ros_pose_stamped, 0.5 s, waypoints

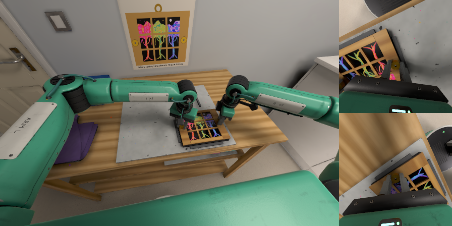R 474 -335 51, 0 0 -100, -90 43 0, 23. L 476 -135 51, -1 0 -100, 55 84 0, 23. Base. Head -10 49. Camera 132 -16 557, 65 -11 -75, -17 -99 0
right_pose: {position: {x: 0.4742, y: -0.3351, z: 0.0507}, orientation: {x: -0.533, y: 0.846, z: 0.001, w: 0.003}}
right_gripper: {position: 0.0233}
left_pose: {position: {x: 0.4755, y: -0.1350, z: 0.0514}, orientation: {x: -0.285, y: -0.959, z: 0.001, w: 0.004}}
left_gripper: {position: 0.0233}
base: {forward: 0.0000, left: 0.0000, turn_left: 0.000}
head: {pan: -0.168, tilt: 0.850}

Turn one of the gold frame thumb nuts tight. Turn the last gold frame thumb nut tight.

right_pose: {position: {x: 0.4744, y: -0.3350, z: 0.0506}, orientation: {x: -0.550, y: 0.835, z: 0.004, w: 0.000}}
right_gripper: {position: 0.0333}
left_pose: {position: {x: 0.4754, y: -0.1350, z: 0.0503}, orientation: {x: -0.265, y: -0.964, z: 0.001, w: 0.005}}
left_gripper: {position: 0.0333}
base: {forward: 0.0000, left: 0.0001, turn_left: 0.000}
head: {pan: -0.171, tilt: 0.851}
